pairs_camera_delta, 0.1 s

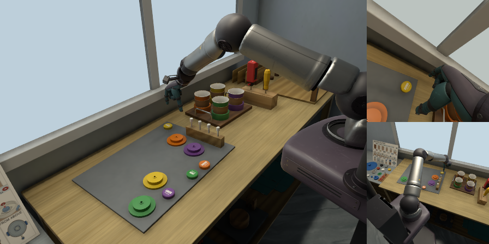R -43 -76 1219, 6 87 49, -63 -35 70, 60, tips 15 -5 125, 15 98 125, 6 43 74, -10 40 66, -21 39 60. Base. Camera 645, -5 -87 -49

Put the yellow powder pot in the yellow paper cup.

position x=-28 y=+52 z=+11 rotation rx=-0.4 ry=-1.4 rz=-0.5 grip=-1 thumb thumb_x=+0 thumb_y=-1 thumb_z=+0 index index_x=+0 index_y=+0 index_z=+0 middle middle_x=+0 middle_y=+0 middle_z=+0 ring ring_x=+0 ring_y=+0 ring_z=+0 little little_x=+0 little_y=+0 little_z=+0 | base forward=+0 left=+0 turn_left=+0.0
